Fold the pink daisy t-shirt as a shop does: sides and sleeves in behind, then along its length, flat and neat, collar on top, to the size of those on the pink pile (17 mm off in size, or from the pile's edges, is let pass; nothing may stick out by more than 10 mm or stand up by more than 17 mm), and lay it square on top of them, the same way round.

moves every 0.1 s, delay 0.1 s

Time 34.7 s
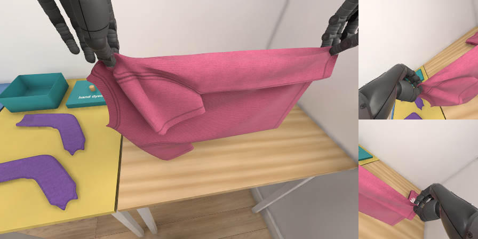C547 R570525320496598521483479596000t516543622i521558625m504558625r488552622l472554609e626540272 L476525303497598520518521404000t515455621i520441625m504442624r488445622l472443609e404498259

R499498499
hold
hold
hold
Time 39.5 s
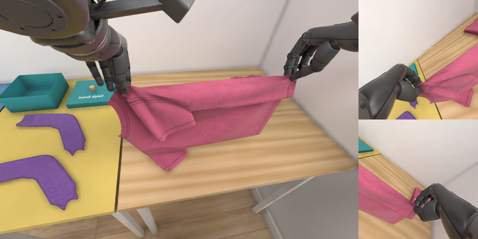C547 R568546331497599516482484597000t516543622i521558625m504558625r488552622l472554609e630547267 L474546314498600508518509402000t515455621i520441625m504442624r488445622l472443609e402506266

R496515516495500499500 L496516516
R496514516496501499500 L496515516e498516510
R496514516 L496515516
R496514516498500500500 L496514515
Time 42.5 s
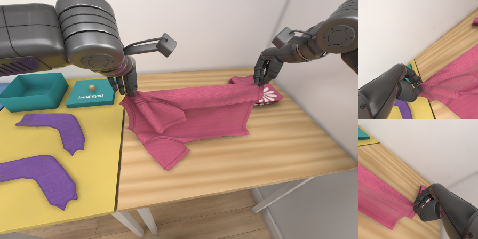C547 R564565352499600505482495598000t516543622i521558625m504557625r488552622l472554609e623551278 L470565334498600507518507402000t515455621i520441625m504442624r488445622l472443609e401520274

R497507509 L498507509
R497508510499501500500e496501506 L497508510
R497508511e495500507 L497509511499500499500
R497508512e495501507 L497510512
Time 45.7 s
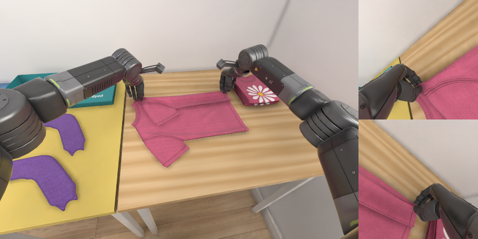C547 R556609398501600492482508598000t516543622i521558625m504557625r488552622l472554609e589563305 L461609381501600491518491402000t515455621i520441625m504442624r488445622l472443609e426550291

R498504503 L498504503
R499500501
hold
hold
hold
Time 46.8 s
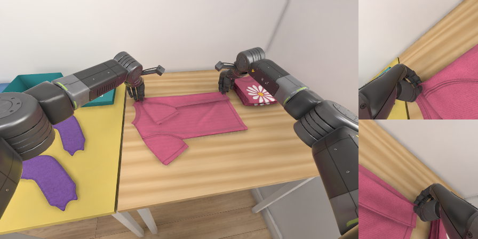C547 R555611401502600493482507598000t516543622i521558625m504557625r488552622l472554609e587564306 L461611384501600493518493402000t515455621i520441625m504442624r488445622l472443609e429553292

Rt500503498i500496498m500500499r500506500l500506500 Lt501500499i500505498m499500500r500495500l500495500
Rt499491502i501503500m500504501r500508500l500506500 Lt500512503i501499500m500497501r500493500l500493500
Rt499489502i500504500r500507500l500507500 Lt499514503i500497500m500496501
Rt499488502i500504501m500504501l500505500 Lt499513503
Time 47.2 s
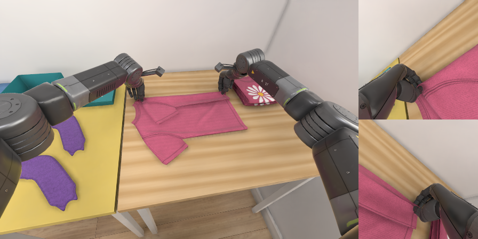C547 R555612401501600495482505598003t516541623i521558625m504559625r488558622l472559609e587564306 L461612384501600495518495402002t516458622i521442625m504441624r488441622l472439609e428553292

Rt499495501m500501500r500502500 Lt500505501
Rt500499500
Rt500499500i500502500m500502500r500503500l500503500 Lt500501500i500498500m500498500r500497500l500497500
Rt500496500i500505500m500505500r500506500l500505500 Lt500504500i500495500m500495500r500494500l500494500
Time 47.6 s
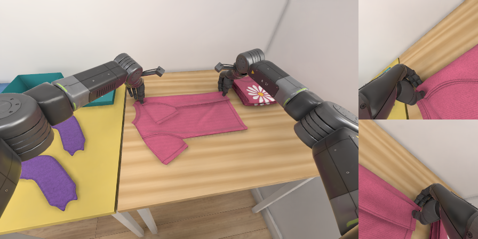C547 R555612401501600495482506598016t515531625i521562626m504562625r488562622l472564609e587564306 L461612384501600495518495402016t515469625i521438625m504438625r488438622l472436609e428553292

Ri500504500r500505500 Lr500495500
hold
hold
hold
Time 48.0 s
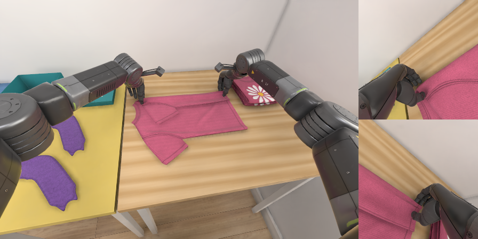C547 R555612401501600495482506598024t515527625i521566626m504567625r488567622l472569609e587564306 L461612384501600495518495402024t515473625i521433625m504433625r488433622l472431609e428553292

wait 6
R499495500501500501500t500495500i500504500m500504500r500504500l500505500 L499493499501500500500t500505500i500496500m500496500r500496500l500496500
R499490501502500501500 L499487500503500501500e499491500
R499486501503500501500 L499481500504500501500
R499484500504500501500 L499480499504500501500t500501500
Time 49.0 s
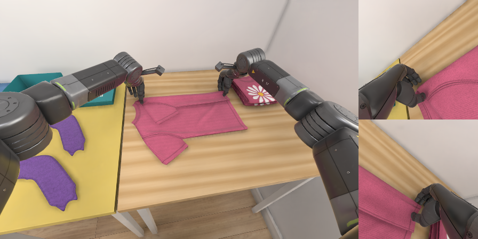C547 R555610401501600496482504598031t515524625i521569626m504570625r488570622l472572609e587564306 L461610384501600496518496402031t515476625i521430625m504430625r488430622l472427609e428551291

R500483499 L500479498
R500482499502500500500 L501479495
R499481497 L503477490
R500480494 L506476485
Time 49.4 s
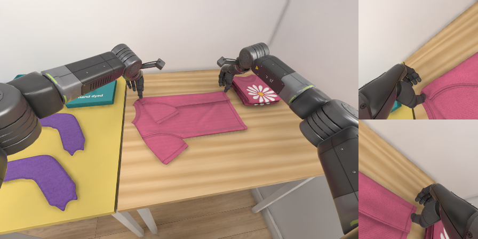C547 R555604402500600499482501598033t515522625i521570626m504571626r488571622l472574609e589562305 L461602384500600500518500402033t515477625i521429625m504429625r488429622l472427609e425547291

R501477489 L509475479
R503476485 L511478475
R503477482 L512484473e489485494
R503481480 L512491473
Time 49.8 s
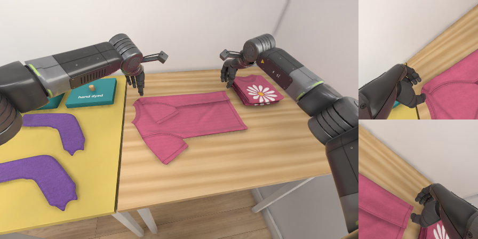C547 R556596399500600500482500598033t515522625i521570626m504571626r488571622l472574609e593559304 L465593377500600500518500402033t515477625i521429625m504429625r488429622l472427609e421541289

R503487479 L512495473
R503493479 L512498472
R504497478 L512499472
R504498478 L512499471
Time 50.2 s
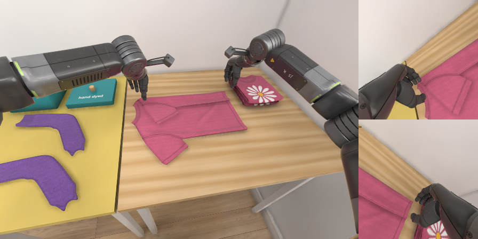C547 R557592392500600500482500598033t515522625i521570626m504571626r488571622l472574609e600558300 L469592368500600500518500402033t515477625i521429625m504429625r488429622l472427609e416537287

R503499477 L512500470e495494497
R503499477 L513499469
R504499476 L512500469
R504500475 L513500469
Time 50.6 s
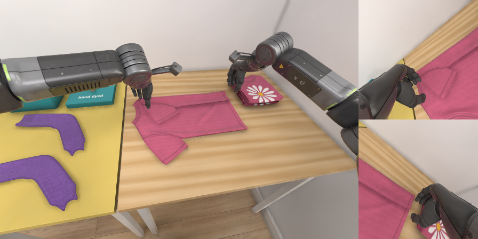C547 R559592383500600500482500598033t515522625i521570626m504571626r488571622l472574609e607559295 L474592357500600500518500402033t515477625i521429625m504429625r488429622l472427609e414535286

R504500475 L513501469
R504500475 L514501468e501494499
R504500475 L513501469
R504501475 L512501469
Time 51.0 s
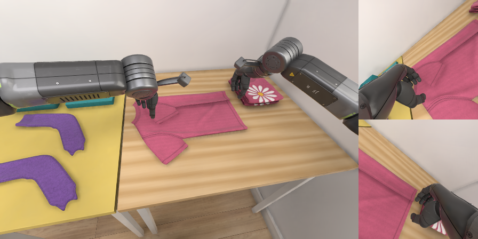C547 R561592374500600500482500598033t515522625i521570626m504571626r488571622l472574609e613559289 L480592345500600500518500402033t515477625i521429625m504429625r488429622l472427609e413534285

R504502476 L512502470
R503502476 L512502471
R503502477 L511502472
R503502478 L510502473
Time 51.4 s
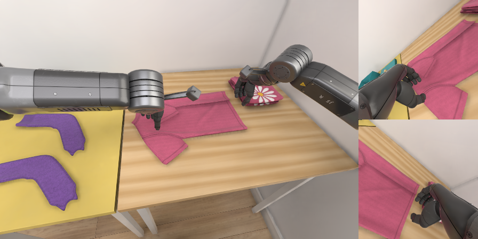C547 R562593365500600500482500598033t515522625i521570626m504571626r488571622l472574609e619559283 L485593334500600500518500402033t515477625i521429625m504429625r488429622l472427609e414533285

R503502479 L509502475e507497502
R503502481 L509503477
R503502482 L508502479
R502502485 L507502481
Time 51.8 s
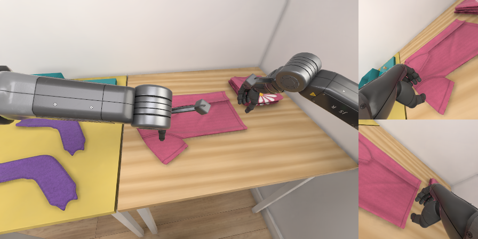C547 R564595357500600500482500598033t515522625i521570626m504571626r488571622l472574609e623558278 L489594325500600500518500402033t515477625i521429625m504429625r488429622l472427609e416532286

R500501490 L504501488
R500499495
hold
hold
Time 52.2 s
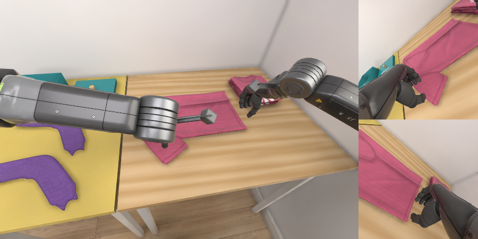C547 R564595354500600500482500598033t515522625i521570626m504571626r488571622l472574609e625558275 L491595320500600500518500402033t515477625i521429625m504429625r488429622l472427609e417532287

hold
R500502499501500500500t501505499i500497499m500499499r500498500l500497500 L501502498t500498500r500502500l500503500
R500506498t501509498i500495499m500498499 L502506496501500500500t501491498i500503499m500502499
R500511498501500500500t500503500i500498500m500499500r500498500 L504511495t500498500i500501500m500502500
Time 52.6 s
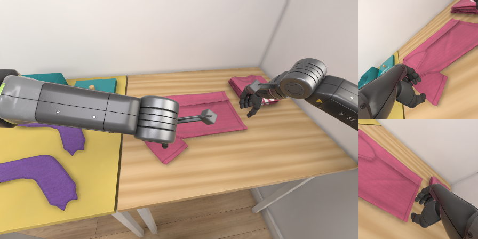C547 R564596354500600500482500598029t515525624i521569625m504570625r488570622l472572609e625558274 L491596319500600500518500402032t515476625i521429625m504429625r488430622l472428609e417532287

R500513498t500505499i500497500m500498500 L504513495t500495499i500502500r500501500
R501515498501500500500t500497501i500502500m500499500 L504515495501500500500t501489497i500505499m500503499
R501516498 L503516496t500501500i500499500m501500500
R500516498501500500500i500502500 L502517497t500506501i500499500m500500501e505507503
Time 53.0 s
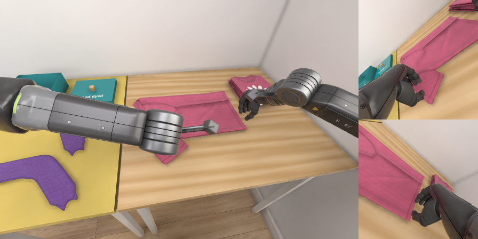C547 R565602353500600501482499598025t515528624i521567625m504568625r488569622l472571609e626559273 L493602318500600501518501402018t516466622i521434624m504432624r488431622l472429609e419535288

R499516498 L501516498i500498501m500499501
R500515498 L500516498
R500515499 L500515498
R500512499 L499513499
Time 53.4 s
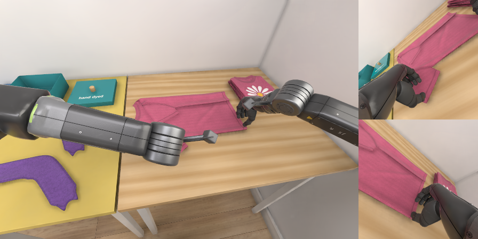C547 R565609353500600502482498598027t515526624i521568625m504568625r488569622l472571609e626561272 L493609318500600501518501402028t515474624i521431625m504431625r488431622l472429609e421539290

R499509499 L499510499
R499504499 L499506499
hold
R499499499t500499500
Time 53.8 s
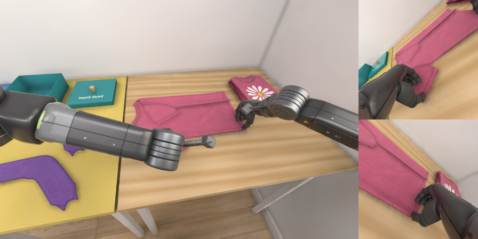C547 R565612353499600502482498598027t515526624i521568625m504568625r488569622l472571609e626562272 L493613318500600501518501402028t515475624i521431625m504431625r488431622l472429609e422542290

hold
hold
hold
Rt499499500
L499499500
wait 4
R499500499 L500500499
R499501499 L500502499
